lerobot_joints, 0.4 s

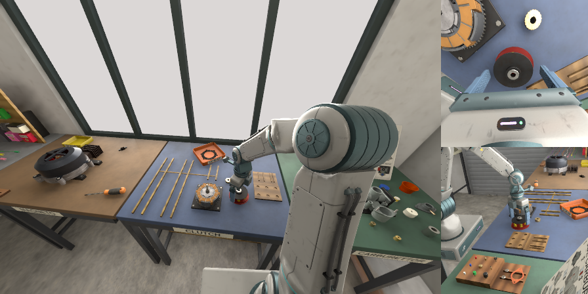R joints 13 17 29 123 -12 43 -32, 447 79 39, 0 -1 -100, 82 -57 0, 110. Torso joints 392. Base. Camera 11 153 618, 80 3 -60, 4 -100 0
{"j1.pos": 13.4, "j2.pos": 16.8, "j3.pos": 28.6, "j4.pos": 123.4, "j5.pos": -12.3, "j6.pos": 42.5, "j7.pos": -31.8, "grip.pos": 100, "t1.pos": 391.8, "forward.pos": 0.0, "left.pos": 0.0, "turn_left.pos": 0.0}

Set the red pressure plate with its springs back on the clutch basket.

{"j1.pos": 12.1, "j2.pos": 19.3, "j3.pos": 27.4, "j4.pos": 124.5, "j5.pos": -14.5, "j6.pos": 39.2, "j7.pos": -29.8, "grip.pos": 100, "t1.pos": 391.9, "forward.pos": -0.1, "left.pos": 0.0, "turn_left.pos": 0.0}
